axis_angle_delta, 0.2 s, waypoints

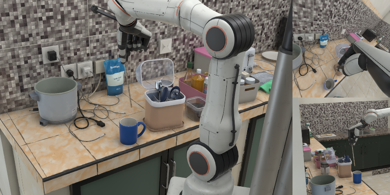R 427 -406 366, 17 -10 -98, -22 -97 6, 0, tips 22 54 177, 24 77 178, 9 62 97, -14 59 86, -30 57 78. Camera 98 855 836, 17 -88 -44, -98 -20 3

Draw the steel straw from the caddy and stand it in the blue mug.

position: 0.7 1.6 -1.9; rotation: 0.03 0.06 1.00 0.5; thumb: 0.1 0.4 -0.1; index: 0.1 -0.4 -0.1; middle: 0.0 0.0 0.0; ring: 0.0 0.0 0.0; little: 0.0 0.0 0.0
